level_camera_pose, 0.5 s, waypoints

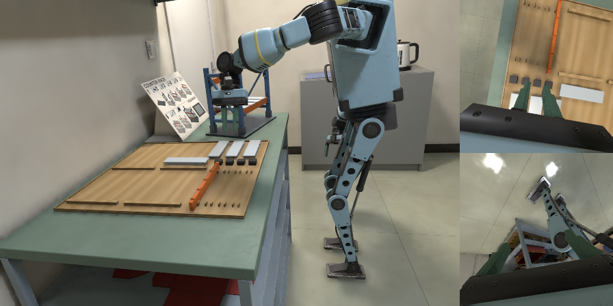R 570 758 1772, -28 83 -47, 61 -22 -76, 110. L -29 283 979, -10 93 -36, -96 0 28, 24. Base. Camera 1271, -4 36 93, 99 10 0
R643689693472583453561478424110 L493571495490593464404500528024 B500500500

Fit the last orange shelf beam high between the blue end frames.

L475589467491593464403499523024
